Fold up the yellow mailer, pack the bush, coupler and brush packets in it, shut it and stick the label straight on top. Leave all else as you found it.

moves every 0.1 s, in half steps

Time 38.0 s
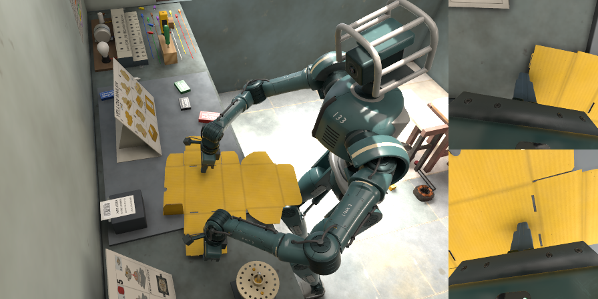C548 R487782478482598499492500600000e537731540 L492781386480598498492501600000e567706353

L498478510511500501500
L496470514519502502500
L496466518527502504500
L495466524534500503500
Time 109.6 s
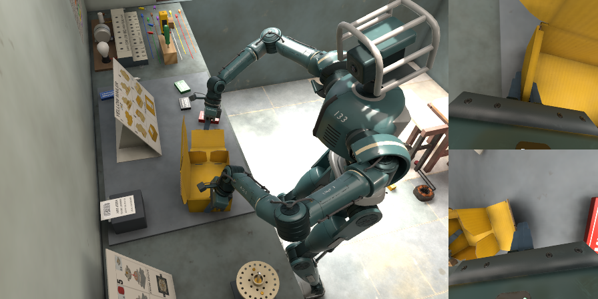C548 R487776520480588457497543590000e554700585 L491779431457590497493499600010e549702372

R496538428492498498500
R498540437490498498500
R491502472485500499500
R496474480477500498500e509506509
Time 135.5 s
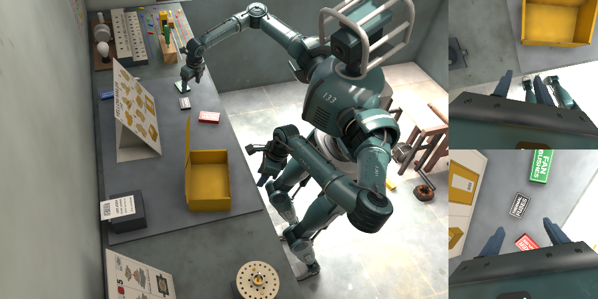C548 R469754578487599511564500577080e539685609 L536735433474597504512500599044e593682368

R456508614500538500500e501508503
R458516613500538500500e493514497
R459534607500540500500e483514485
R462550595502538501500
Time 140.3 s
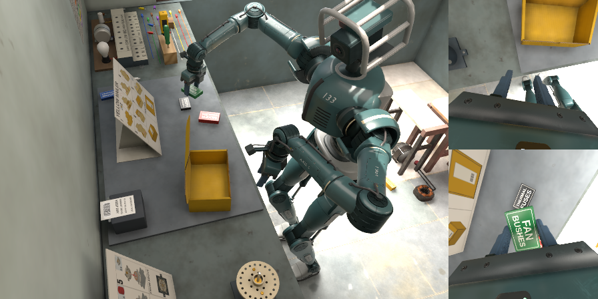C548 R471755568486598511562500578051e536683605 L536735433474597503512500599044e593682369

R547500376500468500500e469484461
R547500376498468499500e465482453
R547498376498468499500e462482445
R545498375500468500500e460482435
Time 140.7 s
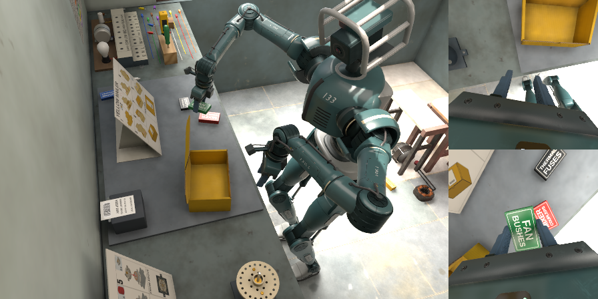C548 R482754538484598507540500592051e528680596 L536735433474597503512500599044e593682368

R542500376500468500500e458488425
R534500375498468499500e459490417
R527500371498468499500e460496406
R519500370500470500500e464498397
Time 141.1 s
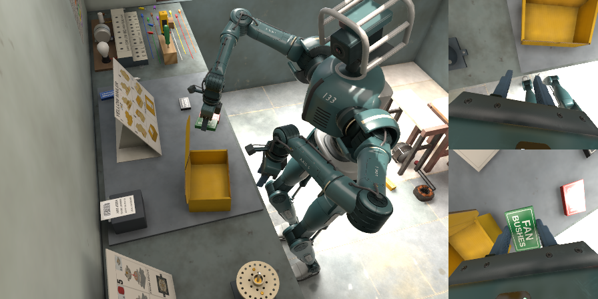C548 R488754515483598504520500598051e519678578 L536735433474597503512500599044e593682369

R515502370500470500500e470502393
R514502372500472500500e479504393
R514502372498476499500e486510388
R514500372497486501500e494514385
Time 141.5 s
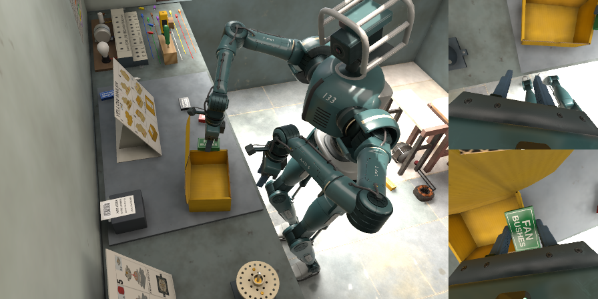C548 R492755484483599500497499600051e514679554 L536735433475597503512500599044e593682369

R514504372499494502500e503520380
R512520375e512530380
R510542385e520538386
R508576413
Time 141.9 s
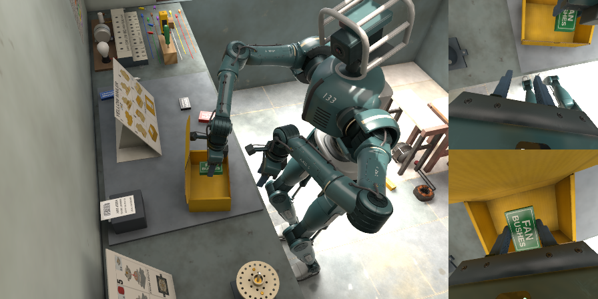C548 R494758461483599500494499600051e516685529 L536735432474597503512500599044e593682369

R502602444
R499598473497500501500
R498576490
R496550500
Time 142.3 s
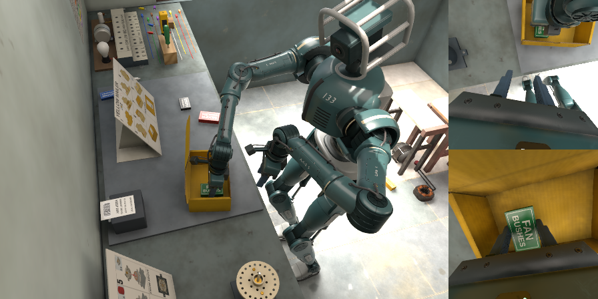C548 R495777450483599499494500600051e519698519 L536735432474597503512500599044e593682368

R497534501
R497518501
hold
hold
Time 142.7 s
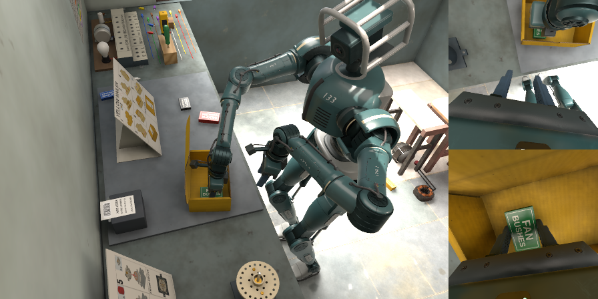C548 R495782450483599499494500600051e520701518 L536735433474597503512500599044e593682369

hold
R499506502500500500517
hold
hold
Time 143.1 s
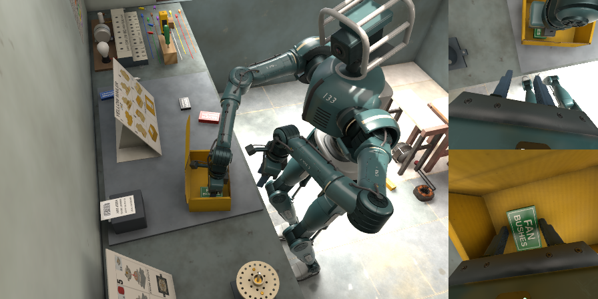C548 R495782449483599499494500600068e520701518 L536735432474597504512500599044e593682368

hold
hold
hold
R499476506e496478505
R499440506e494456508
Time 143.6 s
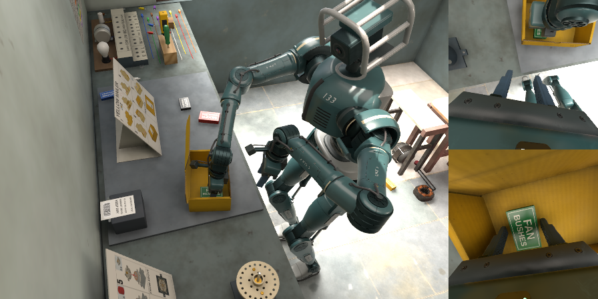C548 R495782449483599499494500600068e519699518 L536735432474597504512500599044e593682368

R499402502e494436517
R500388509
R497400540
R494426579500500500515
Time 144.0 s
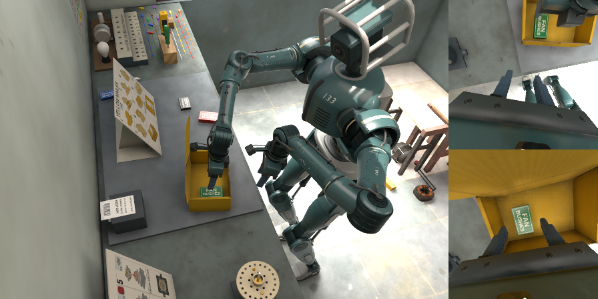C548 R494760453482598499494500600068e517686525 L536735432474597504512500599044e593682368

R491460608500502500500e479456607
R490486621501504498500e484468614
R490500626501506498500e491480613
R490502630503506499500
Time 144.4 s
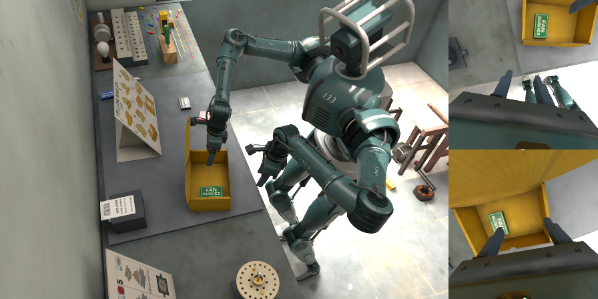C548 R493754477482598499497501600083e514679548 L536735432474597504512499599044e593682368

R492502631503506499500
R493502629501506498500
R495502628501508498500e527496617
R497504629502508501500e537498614
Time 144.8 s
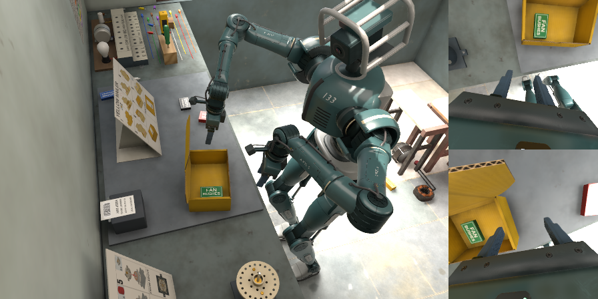C548 R492754504483599500501501600083e518678574 L536735433474597504512500599044e593682368

R500504628502506501500e545506612
R502506629501506498500e554510607
R502506629501506498500
R499512625502506501500
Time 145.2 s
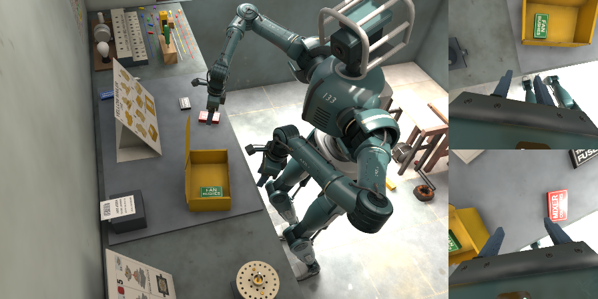C548 R492755531483599500506501600083e529680597 L536735432474597504512499599044e593682368

R496532617502506501500
R495550606501506498500
R494548579
R495536548e524530524
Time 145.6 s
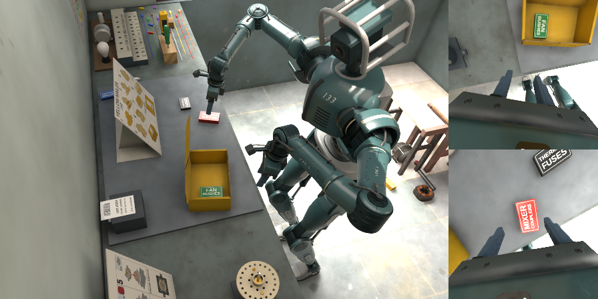C548 R492763553483599501509501600083e541688611 L536735433474597504512500599044e593682368

R497518521e509514509
Re500506500
hold
hold
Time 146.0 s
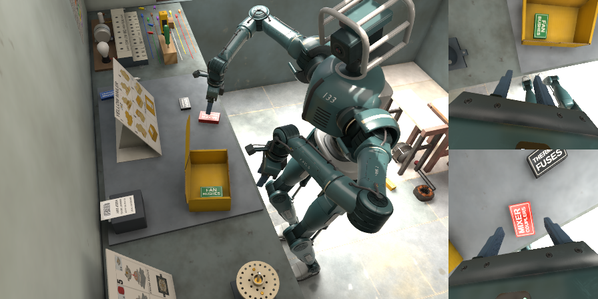C548 R491766556483599501509500600083e543690613 L536735432474597504512500599044e593681368

R500500500
hold
hold
R499522497500502500500
R498546495500504500500
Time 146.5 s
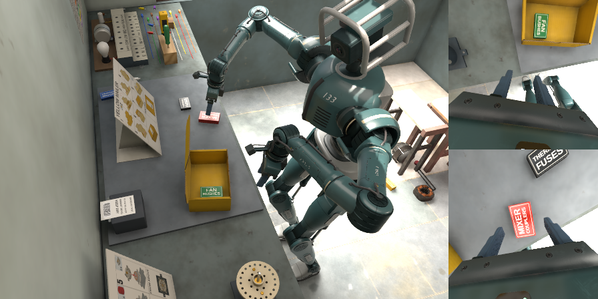C548 R491769555483599502510500599083e542690612 L536735433474597503512500599044e593681368

R498564495
R498566495500502500500
R499554497
R500536500
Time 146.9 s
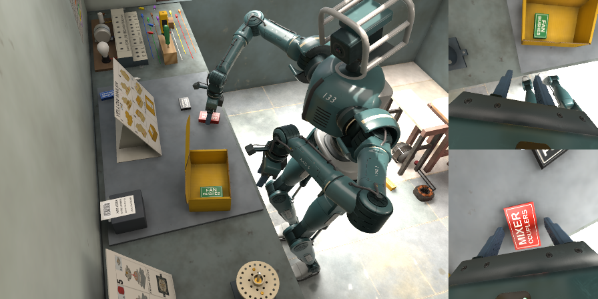C548 R491781555484599502512500599083e538694609 L536735432474597503512500599044e593681368

R500518500
R500506500
hold
R500500500500500500460
R500500500500500500460
R500500500500500500460
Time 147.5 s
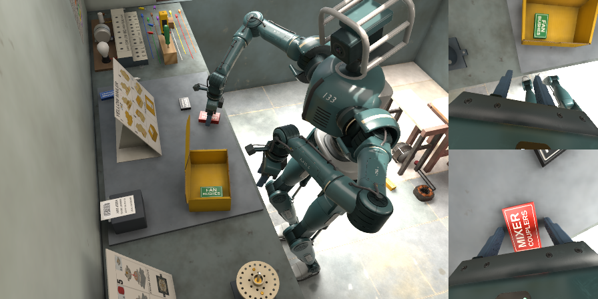C548 R491782555483599502512500599083e538695609 L536735432474597503512500599044e593681368

hold
R500500500500500500460
R500500500500500500460
R500500500500500500460
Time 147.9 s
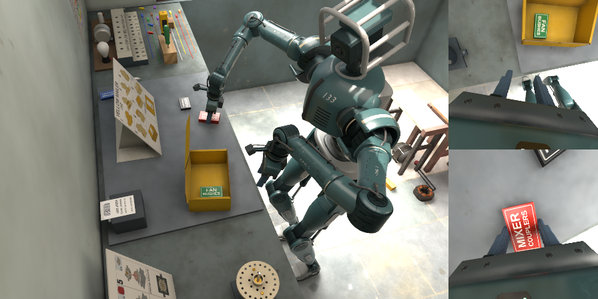C548 R491782555483599502512500599056e538695609 L536735432474597503512500599044e593681368

R500500500500500500490
R500500500500500500490
R500500500500500500490
R500500500500500500490
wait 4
R502472501
R500440500
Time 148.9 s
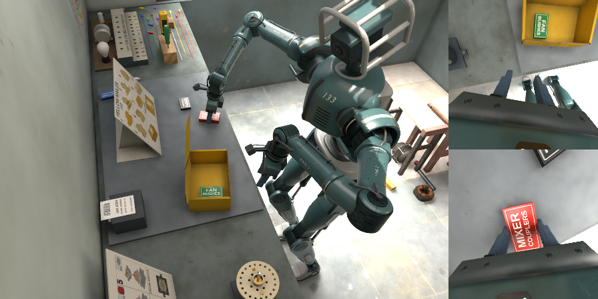C548 R491781555483599502512500599054e538694609 L536735432475597503512500599044e593681368

R499404497
R501386487500498500500
R503396455500494500500e491462487
R503424418500492500500
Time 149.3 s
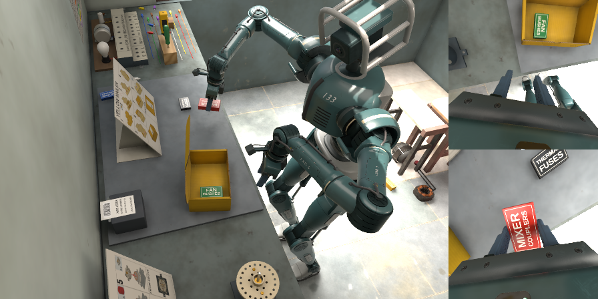C548 R491759551483598501510501600054e541688611 L536735433474597503512500599044e593682368

R504462387502492501500
R505488372500492500500
R507502366500492500500e427480397
R505502366498492499500e435486390
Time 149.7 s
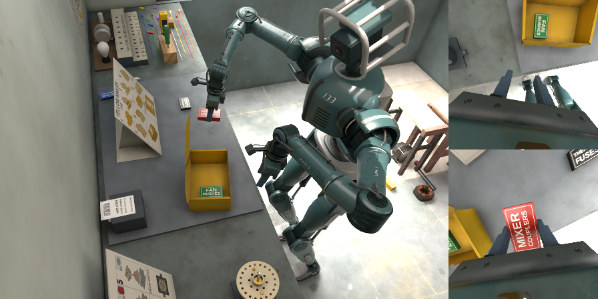C548 R492755525483598501504499600054e526683593 L536735433474597503512500599044e593682369

R505502367498490499500e445488386
R506502368498490499500
R506500368499492502500
R506502368499492502500
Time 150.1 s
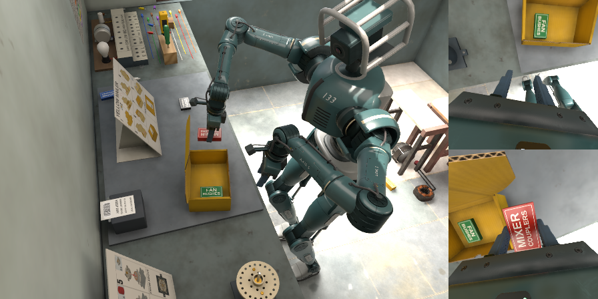C548 R493755497483599500498499600054e515682568 L536735433474597503512500599044e593682369

R506514370e483514380
R505532381498496499500e493522384
R501568412e498538411
R500600449
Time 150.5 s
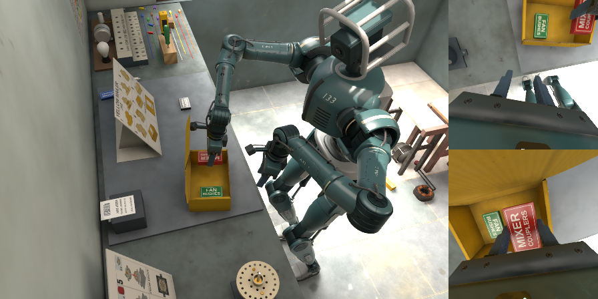C548 R493763473484599500495499600054e513687544 L536735432474597503512500599044e593682369

R499600479
R498578495499500502500
R497552501
R499534502
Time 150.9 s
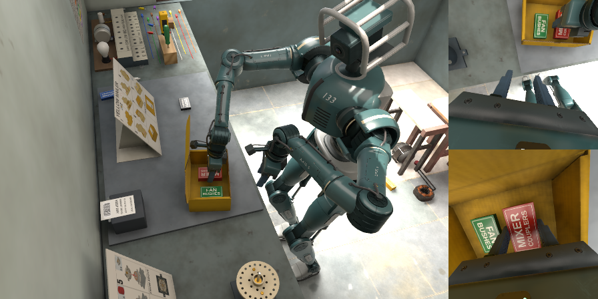C548 R493780470483599499495500600054e513697539 L536735433474597503512500599044e593682369

R499516502
hold
hold
R500500500500500500517
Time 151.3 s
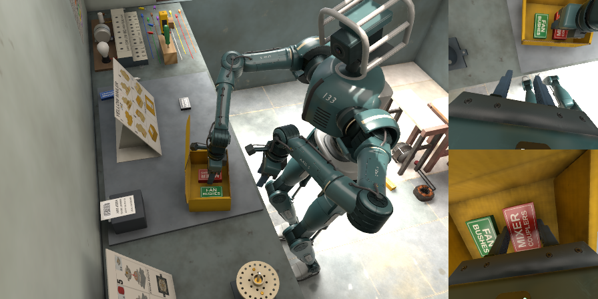C548 R493782470483599499495500600054e513698539 L536735432474597504512500599044e593682368

hold
hold
hold
hold
hold
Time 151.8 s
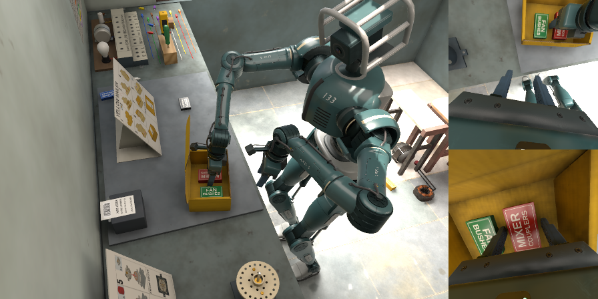C548 R493782470483599499495500600071e513698539 L536735432474597503512500599044e593682368

R500468500
R501432503e499458513
R500398504e500434518
R502386514
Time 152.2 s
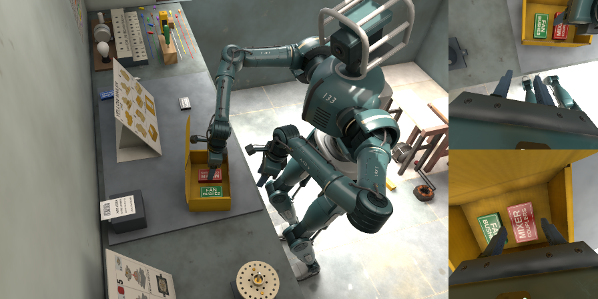C548 R493769470483598499494500600071e513691541 L536735432474597504512500599044e593682368

R504404553
R507438594
R508468621501502503500
R510486630500504504505e519480624
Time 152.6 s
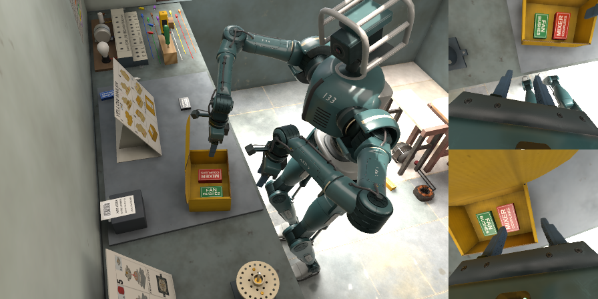C548 R495754487482598499495500600071e514682560 L536735433474597504512500599044e593682368

R512496634500506504500e530484624
R515498633500508504500
R522500632502508505500
R527500632502506505500
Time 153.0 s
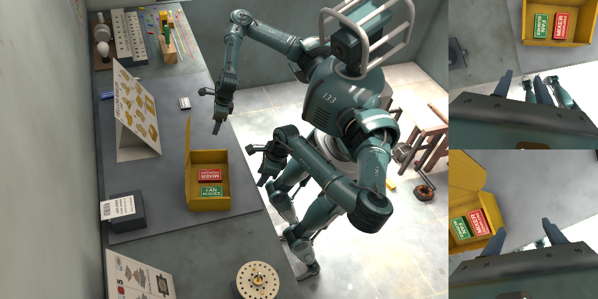C548 R499753515477597499499500600076e522680586 L536735433474597504512499599044e593682368

R532500630502506505500
R536502632502506505500
R536502632502506505500
R536502632502506505500
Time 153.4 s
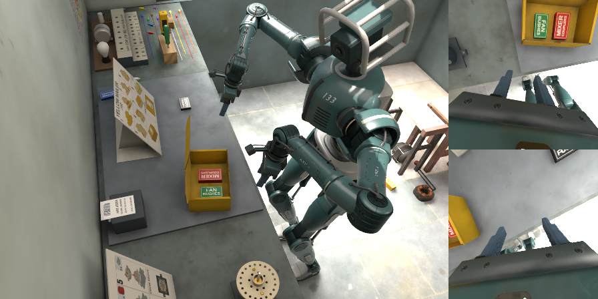C548 R506752542473596501503500600076e542687612 L536735432474597504512499599044e593682368

R536502630502506505500
R536502625502506505500
R529502604501506503500
R522502576502506501500e597548523
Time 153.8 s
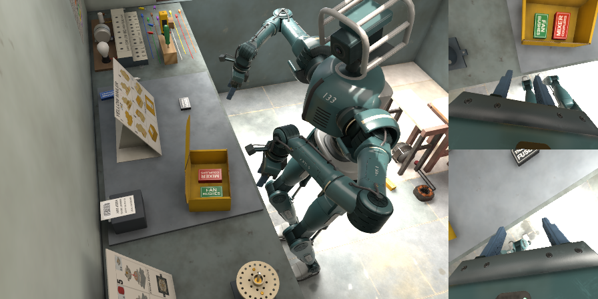C548 R513752566470595501507501600076e572700627 L536735433474597504512500599044e593682368

R511502543e551532509
Re516512503
hold
R500502500500500500500
